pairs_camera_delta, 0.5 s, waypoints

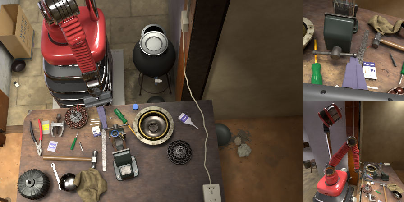R -225 125 1676, 22 94 26, -97 25 -9, 0. Camera 2101, -2 -39 -92

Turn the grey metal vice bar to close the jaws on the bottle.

position x=+19 y=-16 z=-43 rotation rx=-0.9 ry=+0.3 rz=+0.1
